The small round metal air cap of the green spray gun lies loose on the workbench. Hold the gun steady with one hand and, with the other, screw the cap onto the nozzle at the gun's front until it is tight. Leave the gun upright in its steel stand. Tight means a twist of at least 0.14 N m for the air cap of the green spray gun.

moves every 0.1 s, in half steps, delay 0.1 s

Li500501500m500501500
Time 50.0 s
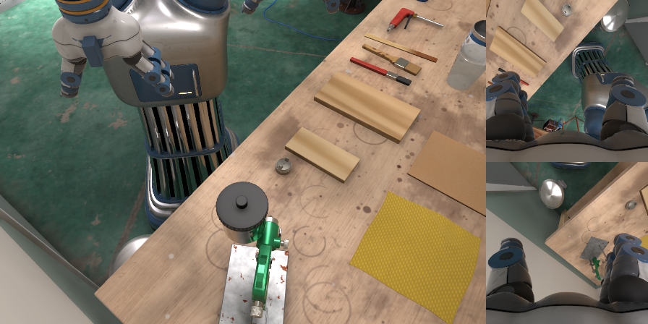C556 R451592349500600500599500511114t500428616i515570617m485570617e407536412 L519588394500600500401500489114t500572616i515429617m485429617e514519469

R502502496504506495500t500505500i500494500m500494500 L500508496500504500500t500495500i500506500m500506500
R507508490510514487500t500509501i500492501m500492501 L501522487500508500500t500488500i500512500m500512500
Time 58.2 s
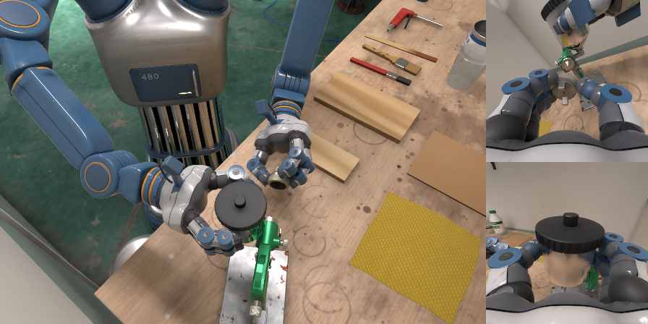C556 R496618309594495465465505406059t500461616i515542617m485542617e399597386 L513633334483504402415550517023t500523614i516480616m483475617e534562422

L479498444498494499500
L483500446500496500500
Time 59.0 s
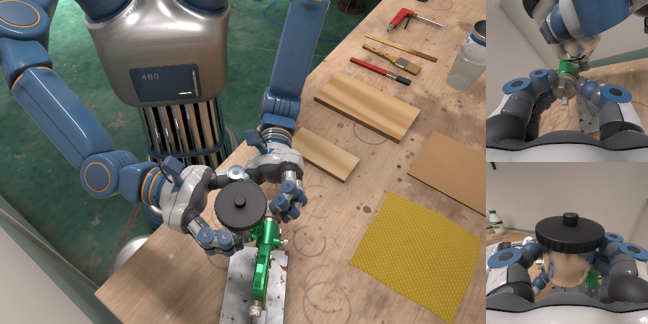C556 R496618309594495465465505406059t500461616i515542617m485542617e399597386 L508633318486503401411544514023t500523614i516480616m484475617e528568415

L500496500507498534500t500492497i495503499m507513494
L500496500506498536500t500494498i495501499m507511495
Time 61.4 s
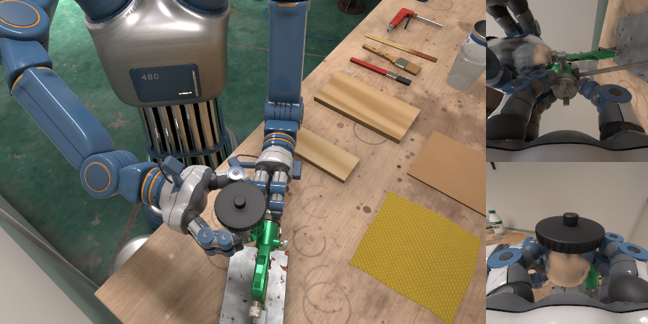C556 R496618309593495465465505406059t500461616i515542617m485542618e399597386 L508634316482503402523597499023t500524615i515480615m484475617e514565408

L505498498479504394500
L504496500480504393500
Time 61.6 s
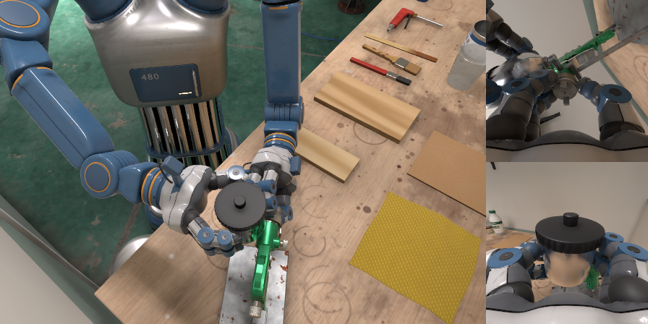C556 R496618309594495465465505406059t500461616i515542618m485542618e399597386 L509635316481503402566574490023t500524615i515480616m484475617e507565405

L504496500479502394500
L503494499481502395500
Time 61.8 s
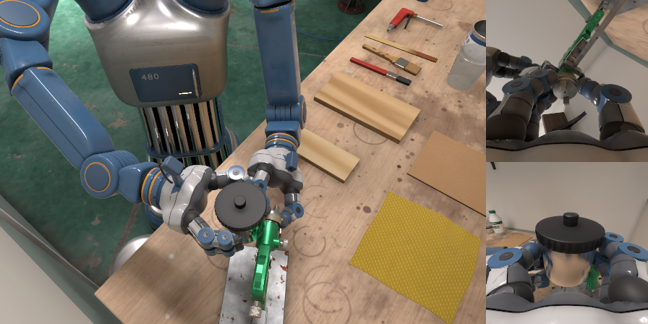C556 R496618309594495465465505406059t500461616i515542618m485542618e399597386 L509635316481503402590542484023t500524615i515480616m484475617e501565404

L503494499481502395500e437508485
L503494499479502394500
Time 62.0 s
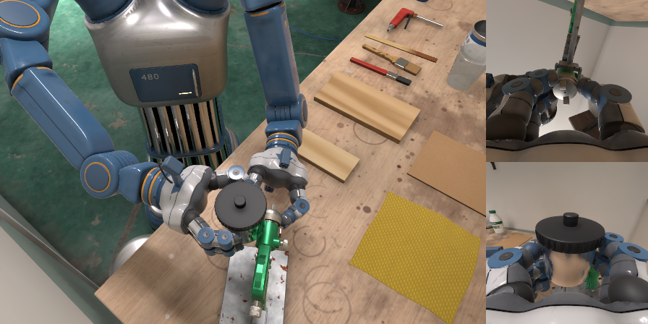C556 R496618309594495465465505406059t500461616i515542618m485542618e399597386 L510634316482504402598513482023t500524615i515480616m484475617e499566403

L501492498479502396500
L501492498479502396500
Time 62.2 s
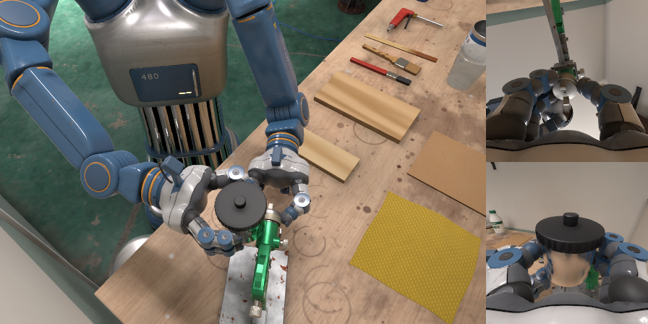C556 R496618309594495465465505406059t500461616i515542618m485542618e399597386 L510634316482504402594472481023t500524615i515480616m484475617e492567401

L500492500479502396500
L498492499479502396500
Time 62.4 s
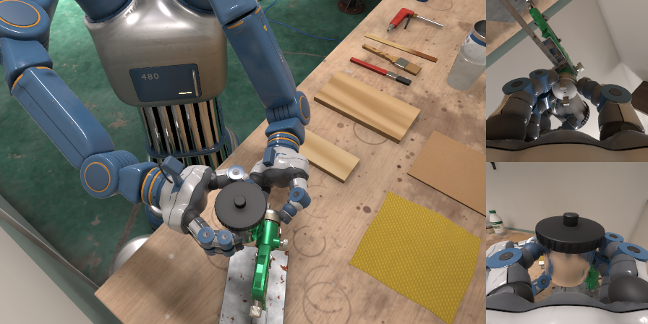C556 R496618309594495465465505406059t500461616i515542618m485542618e399597386 L510634316482504402576437484023t500524615i515480616m484475617e485569400

L498492499479502394500
L498492499479504396500i494502499m508514492
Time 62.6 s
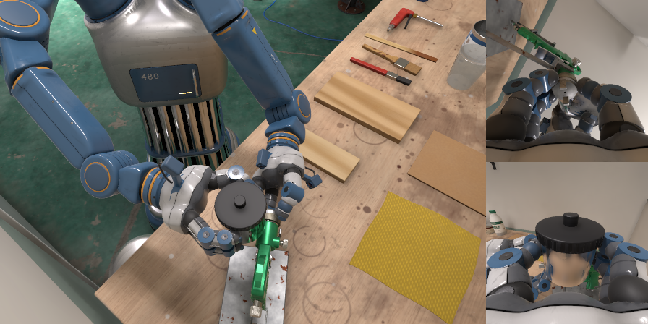C556 R496618309594495465465505406059t500461616i515542618m485542618e399597386 L510633316482504402545412488023t500524615i515480616m484475617e479573399

L496494500480504397500
L496494500479502396500
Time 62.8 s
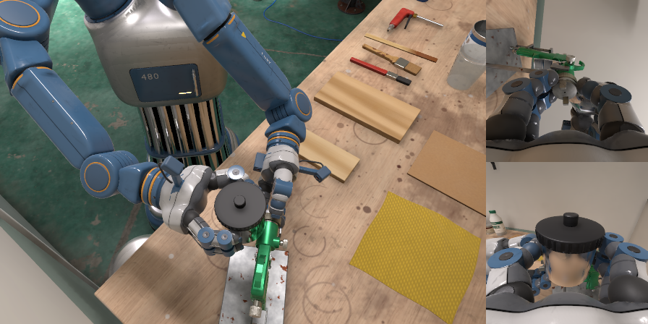C556 R496618309594495465465505406059t500461616i515542618m485542618e399597386 L510633316482504402498400496023t500524615i515480616m484475617e469579399

L496494500480502403500
L496496500487502441500
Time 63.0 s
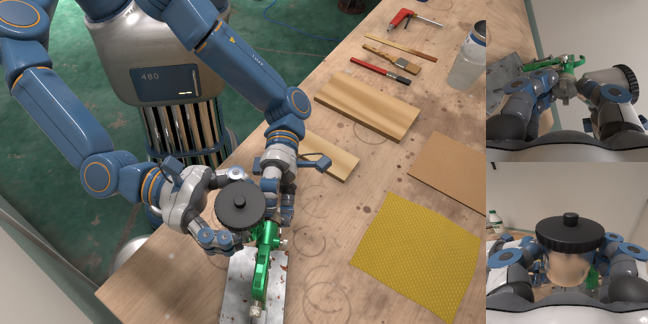C556 R496618309594495465465505406059t500461616i515542618m485542618e399597386 L509632316482504402469405502023t500523615i515480616m484475617e466582399

L498498499494500480500
hold
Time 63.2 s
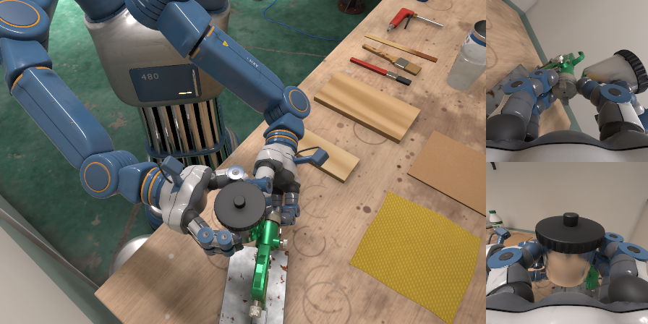C556 R496618309594495465465505406059t500461616i515542618m485542618e399597386 L509632316482504402453412505023t500523615i515480616m484475616e462587399

hold
L497500503t500492496i496502499m504512495
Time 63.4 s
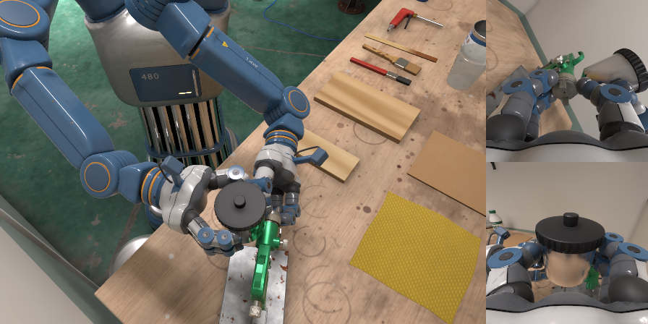C556 R496618309594495465465505406059t500461616i515542618m485542618e399597386 L509632316482503402452412505023t500523615i515480616m484475616e462587399

L496502505t500497499i499501500m502504499
L497502507t500501500i500499500m500499500
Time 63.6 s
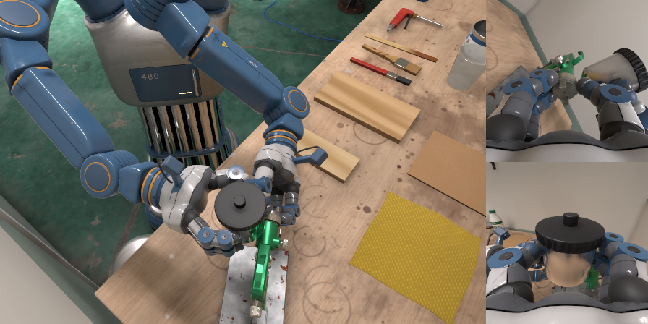C556 R496618309594495465465505406059t500461616i515542618m485542618e399597386 L509632316483503402453412506024t500524615i516480616m484475617e461587399

L498502510503502508500t500501500
L501500513509500543500t500502500i499498500m500498500
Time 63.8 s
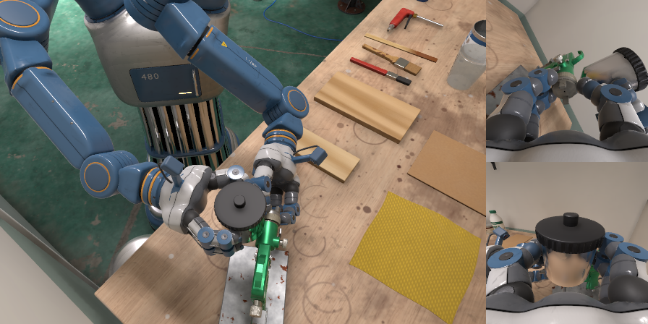C556 R496618309594495465465505406059t500461616i515542618m485542618e399597386 L509632317482503402453412506026t500525616i517479616m484474617e461587399

L504500515516496582500t500502500i498498500m500498500
L504500511518496598500t500506500i498493500m500495500
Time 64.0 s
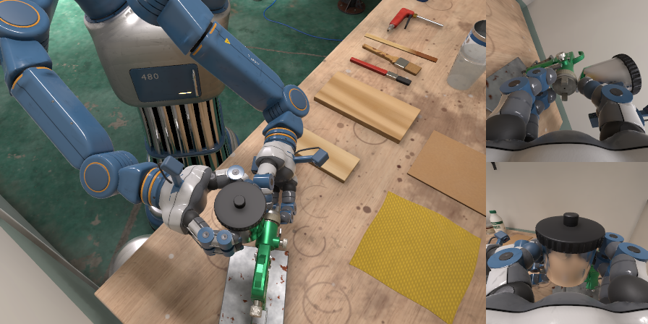C556 R496618309594495465466505406059t500461616i515542618m485542618e399597386 L509633318482503402473404501028t500526616i517477616m484473617e463585399

L503500503519496600500t500506500i498491500
L504500502519498600500i499492501m501498500
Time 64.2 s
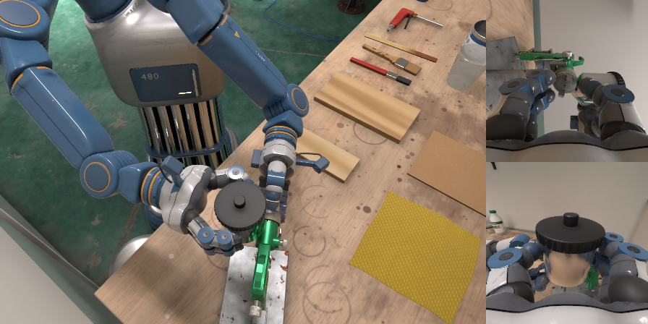C556 R496618309594495465465505406059t500461616i515542618m485542618e399597386 L509633319483503402512401495032t500528616i515475616m484471617e468578399

L502498501519498599500t500503500i500495501
L502498501519498599500
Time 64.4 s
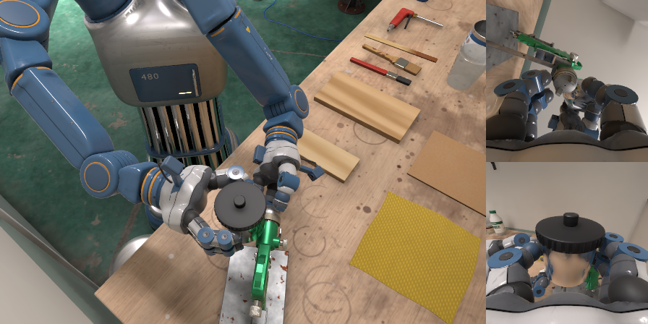C556 R496618309594495465465505406059t500461616i515542618m485542618e399597386 L510633319482503402548413489039t500531616i515470617m484469617e475573399

L502500501519498599500
L502500501519496599500
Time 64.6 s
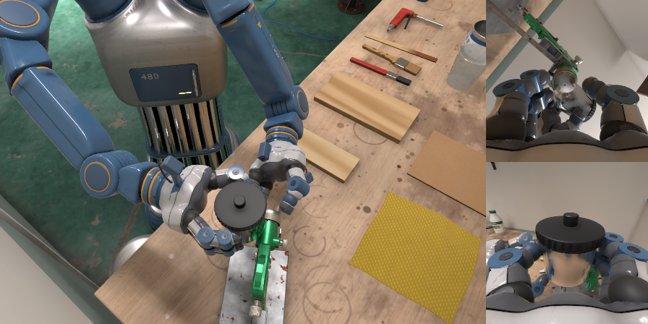C556 R496618309594495465465505406059t500461616i515542618m485542618e399597386 L510633319482503402577438484040t500532616i515469617m485469617e482569400

L501500503519496600500m500499500
L501500503519498600500
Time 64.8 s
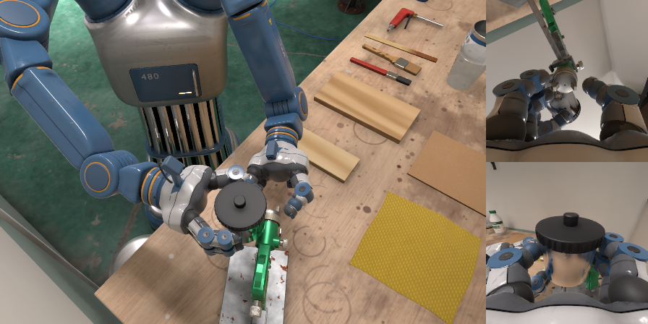C556 R496618309594495465465505406059t500461616i515542618m485542618e399597386 L510633319483503402597482483040t500532616i515469617m485469617e492565402

L502500501519498599500
L502500501519498599500e547492512
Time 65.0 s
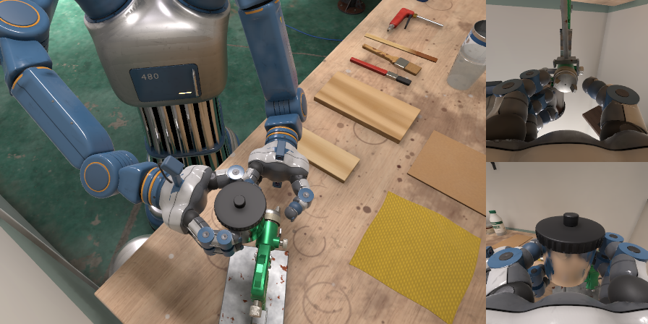C556 R496618309594495465465505406059t500461616i515542618m485542618e399597386 L510633319482503402598511483040t500532616i515469617m485469617e496564403

L499502502519498600500
L497502501519498600500
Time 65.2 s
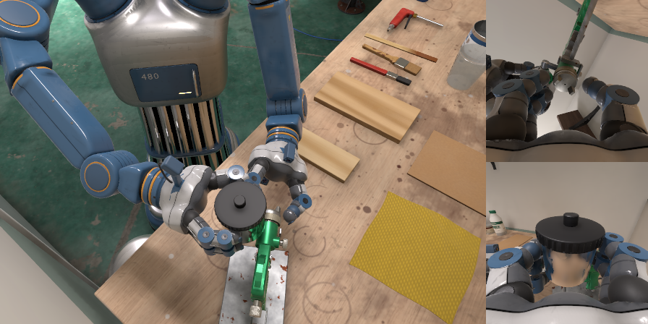C556 R496618309594495465465505406059t500461616i515542618m485542618e399597386 L510633319482503402587548486041t500532616i515469617m485469617e501563404

L499500502519496599500
L499498502519496599500
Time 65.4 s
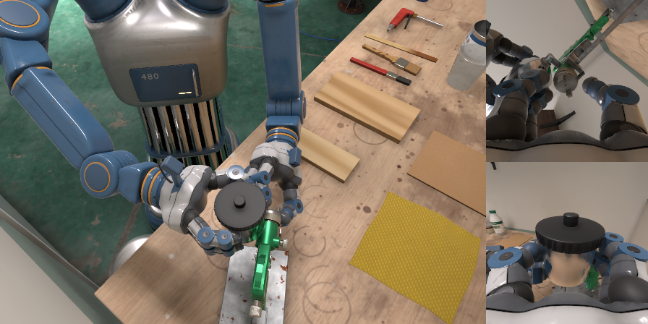C556 R496618309594495465465505406059t500461616i515542618m485542618e399597386 L510633319483503402555583493041t500532616i515469617m485469617e509563407

L499500502519498600500
L499500502519498600500
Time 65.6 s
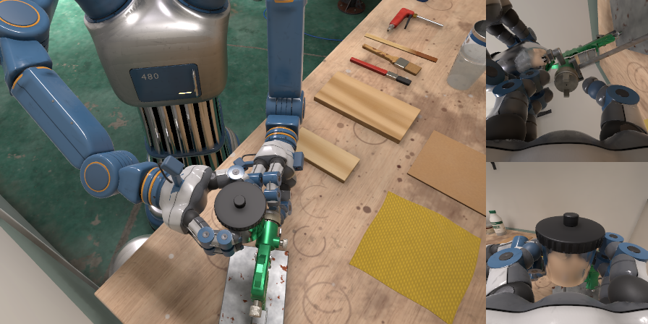C556 R496618309594495465465505406059t500461616i515542618m485542618e399597386 L509633319483504402529596498041t500532616i515469617m485469617e512563408

L499500502519498599500
L499498502518496598500
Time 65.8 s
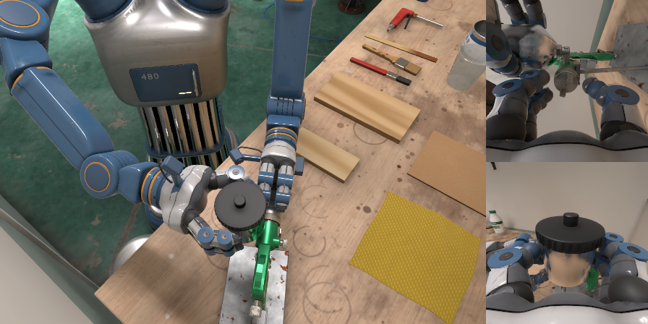C556 R496618309594495465465505406059t500461616i515542618m485542618e399597386 L509634319482504402481598507041t500532616i515469617m485469617e519564411

L499498502517496600500
L498498504519498600500e535512516
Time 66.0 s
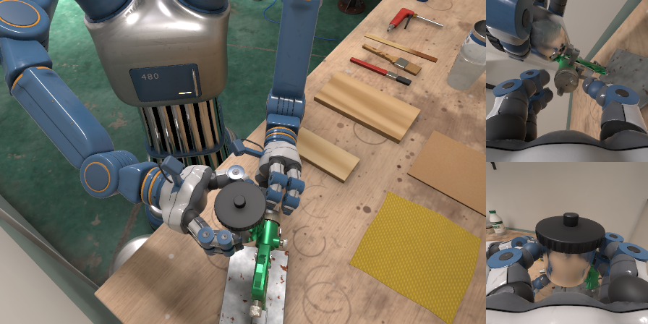C556 R496618309594495465465505406059t500461616i515542618m485542618e399597386 L509633319483503402455589511041t500532616i515469617m485469617e522565412

L497498501519498600500
L496498494519498599500
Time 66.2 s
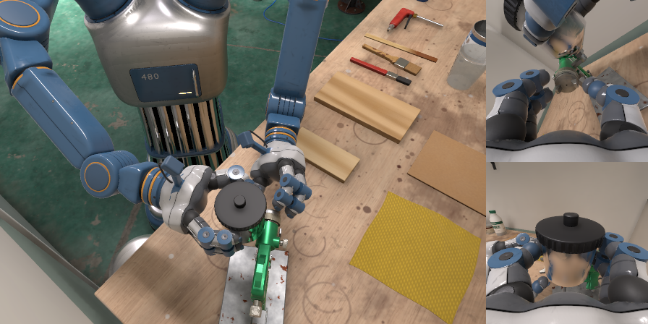C556 R496618309594495465465505406059t500461616i515542618m485542618e399597386 L509633319482503402419556516041t500532616i515469617m485469617e527567414

L499498488517498593500
L499498493511498558500
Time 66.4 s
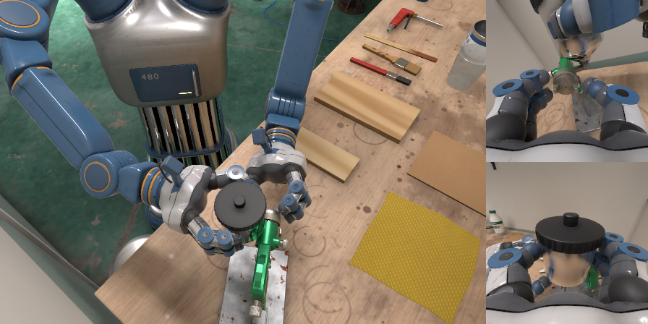C556 R496618309594495465465505406059t500461616i515542618m485542618e399597386 L509633318482503402404523518041t500532616i515469617m485469617e531570416

hold
L499500502499500502500
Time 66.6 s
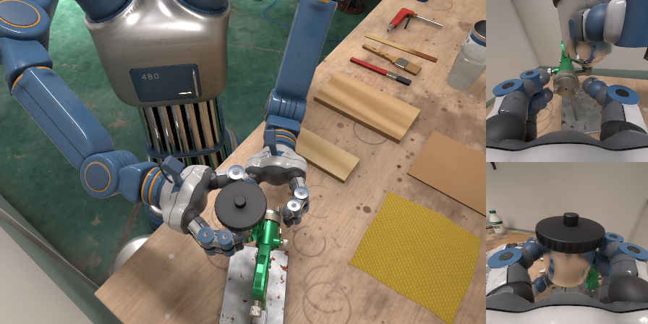C556 R496618309594495465465505406059t500461616i515542618m485542618e399597386 L509633317482504402403514518041t500532616i515469617m485469617e532570416

Rt500513497i501486497m501486497
hold
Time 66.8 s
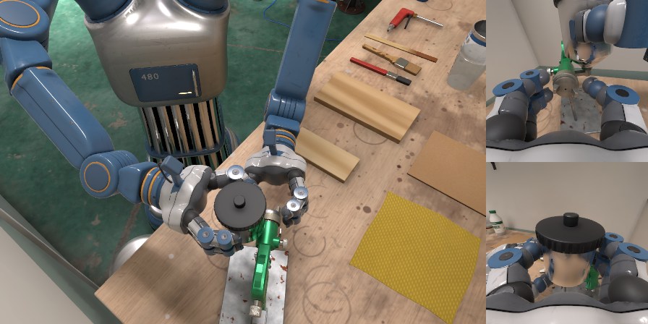C556 R496618309594495465465505406059t500461616i515542618m485542618e399597386 L509633317482503402403514518041t500532616i515469617m485469617e532570416

L500498500t500498500i500503500m500502500
L498498499t500495500i500505500m500504500
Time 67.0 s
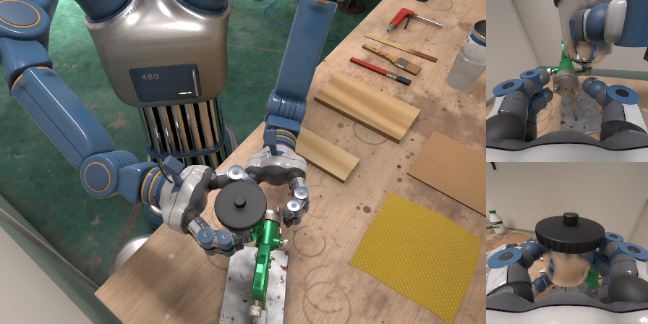C556 R496618309594495465465505406059t500461616i515542617m485542617e399597386 L509633317482503402403514518041t500532616i515469617m485469617e532570416

L498500499
L498500499t500495500i500505500m500504500
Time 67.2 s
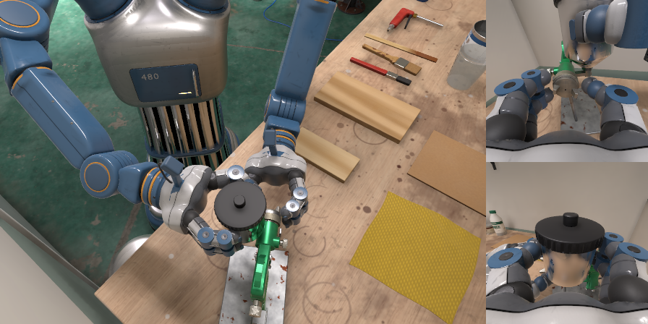C556 R496618309594495465465505406059t500461616i515542617m485542617e399597386 L508633317482503402403514518036t500530616i515471617m485470617e532570416

Lt500495500i500505500m500504500
Lt500495500i500505500m500504500
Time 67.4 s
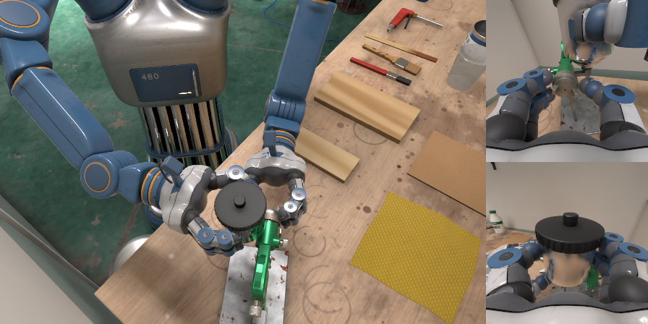C556 R496618309594495465465505406059t500461616i515542617m485542617e399597386 L508633317482503402403514518031t500527616i515474617m485472617e532570416

L500498500499500493500t500495500i500505500m500504500
L500500500492502455500t500499500i500501500m500501500
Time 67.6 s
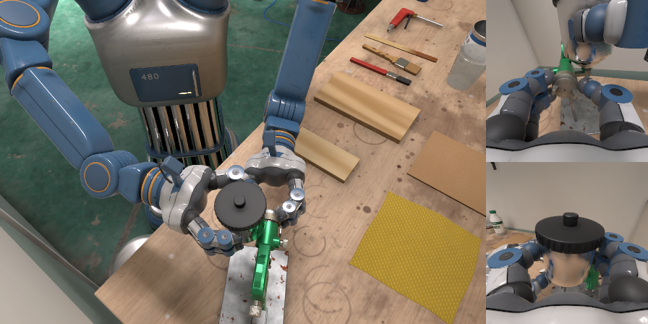C556 R496618309594495465465505406059t500461616i515542617m485542617e399597386 L508633317482503402403515518028t500525616i515475618m485474617e532570416

L502502501485502416500t500494497i500506497m500505498
L502500501481502400500t500487493i499511495m501510496
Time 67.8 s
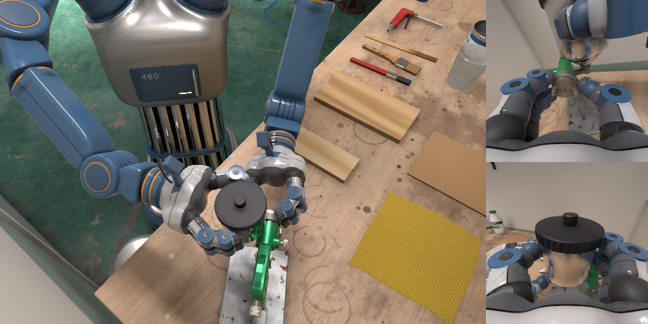C556 R496618309594495465465505406059t500460616i515542617m485542617e399597386 L508634317482503402413546517026t500525616i516476618m484475617e528569414

L502500501479504394500t500483490i499515493m501513494
L502500501479504394500
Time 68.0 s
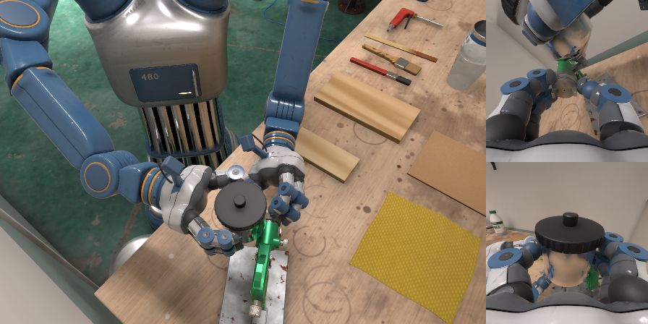C556 R496618309594495465465505406059t500460616i515542617m485542617e399597386 L508634317482503402438578514023t500523615i516478617m484477617e524567412

L502498501481504395500t500484491i499514493m501512494e452486481
L502498501481504395500
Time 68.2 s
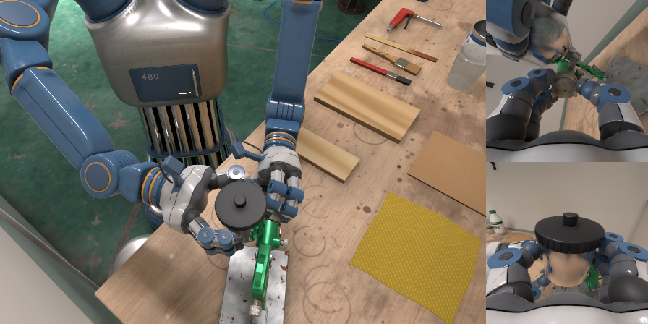C556 R496618309594495465465505406059t500460616i515542617m485542617e399597386 L509634317482504402474596508022t500523615i516478617m484477616e519566410

L502498501479504394500m502512495
L502496501479502396500i498513493
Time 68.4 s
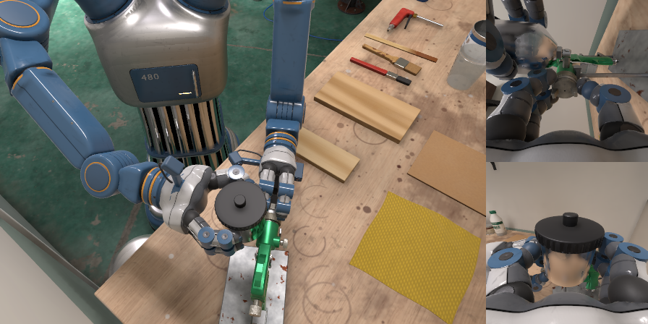C556 R496618309594495465465505406059t500460616i515542617m485542617e399597386 L509634317482504402504600503022t500523615i516478617m484478616e516565409

L502496501481502395500
L502496501481502395500
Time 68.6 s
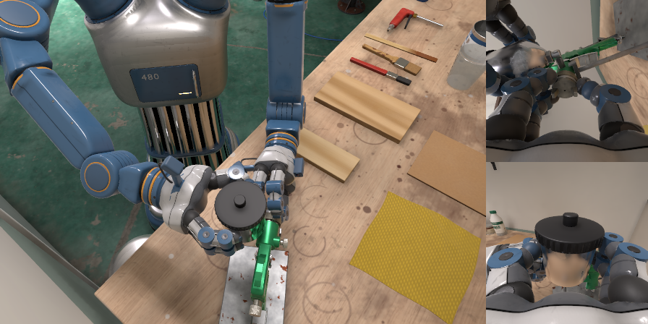C556 R496618309594495465465505406059t500460616i515542617m485542617e399597386 L509634316482503402542591495022t500523615i517479617m483478616e512565407

L500496500479504394500e442500483
L500496500479504394500i496513494m504510495
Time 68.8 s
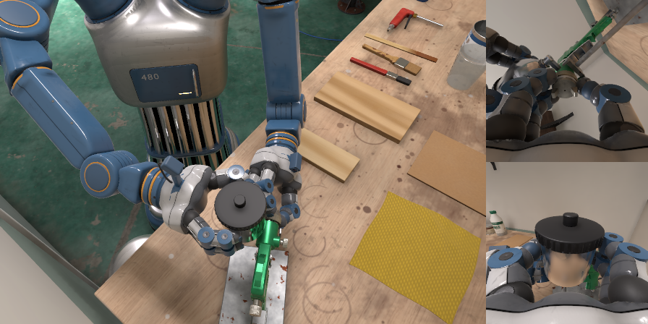C556 R496618309594495465465505406059t500460616i515542617m485542617e399597386 L509634316482503402574566489022t500523615i517479617m483478616e506564405

L500496500481502395500
L500496500481502395500
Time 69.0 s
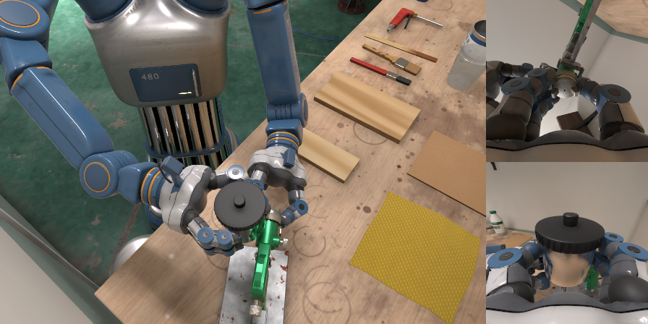C556 R496618309594495465466505406059t500460616i515542617m485542617e399597386 L510634316482504402596521483022t500523615i517479617m483478616e497565403

L499496502479502396500
L497496501479502396500
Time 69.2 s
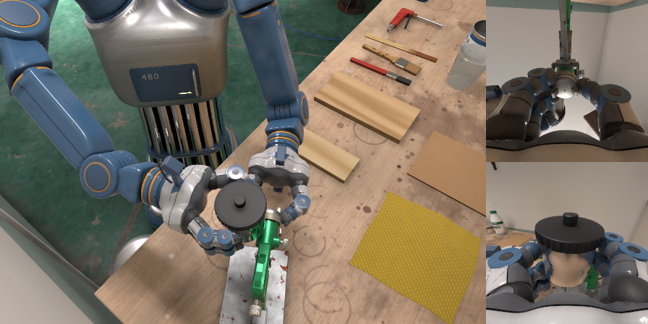C556 R496618309594495465466505406059t500460616i515542617m485542617e399597386 L510633316481504402598490481022t500523615i517479617m483478616e494566402

L497496501481502395500
L497496501481502395500i495513493m505510495
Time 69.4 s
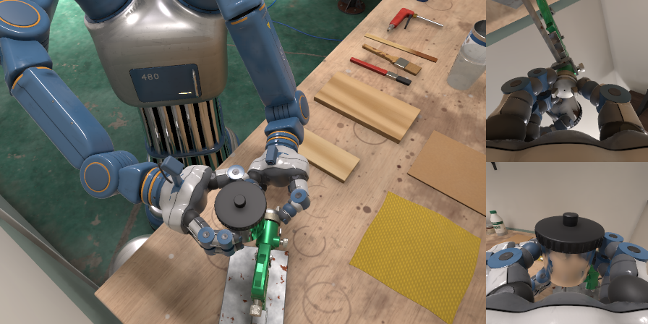C556 R496618309594495465466505406059t500460616i515542617m485542617e399597386 L510633316482504402586452482022t500523615i517479617m483478616e488568401

L497498501480502399500e433536492
L497498501482502417500
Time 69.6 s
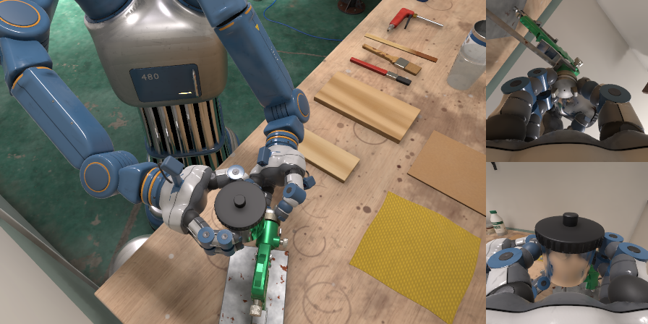C556 R496618309594495465466505406059t500460616i515542617m485542617e399597386 L509633316482504402560421486022t500523615i517478617m484478616e481570400

L497498501487502437500
L499498502490502445500
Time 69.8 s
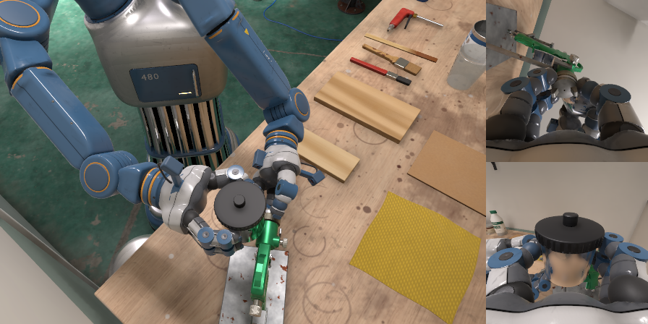C556 R496618309594495465466505406059t500460616i515542617m485542617e399597386 L509633316482504402534407490022t500523615i517478617m483478616e475574399

L499498502489500447500i494514493m507510495
L497500501489500447500
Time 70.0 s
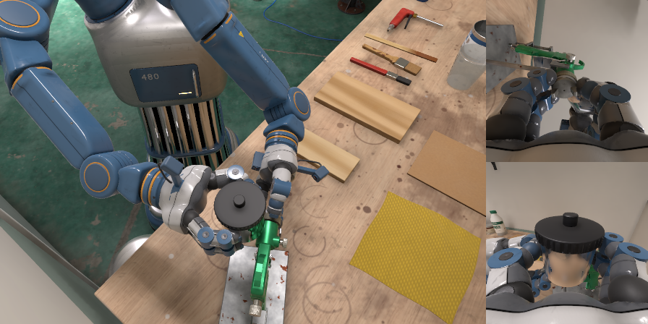C556 R496618309594495465466505406059t500460616i515542617m485542617e399597386 L509633316482504402514401493022t500522615i516478617m483478616e471577399

L497500501489502451500
L497500501492502468500
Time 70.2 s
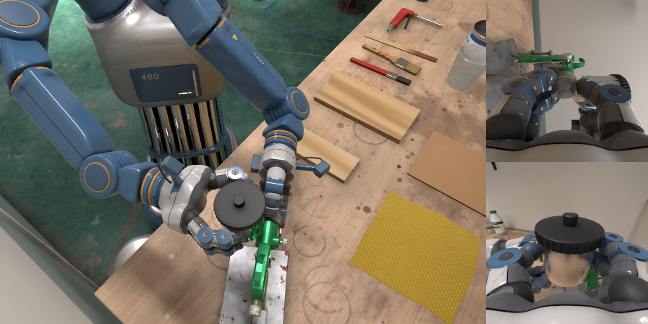C556 R496618309594495465466505406059t500460616i515542617m485542617e399597386 L509633316482504402495400497022t500522615i515477617m482479616e468580399

Li497516492m511509496
hold
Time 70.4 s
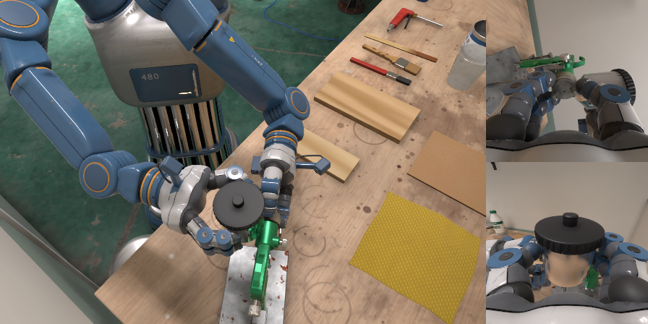C556 R495618309594495465465505406059t500460616i515542617m485542617e399597386 L509632316482504402486401499022t500522615i513476617m480479615e466582399

hold
L498500504t500492496i499509496m506504498
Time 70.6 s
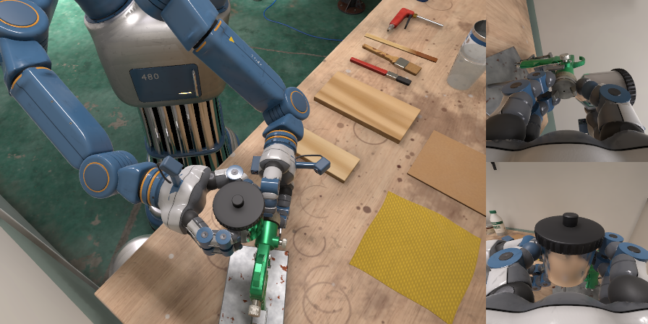C556 R495618309594495465465505406059t500460616i515542617m485542617e399597386 L509632316482504402486401499022t500522615i513476617m480479616e466582399

Lt500499500i500501500m500500499
L501500507t500501500i500499500m500499500
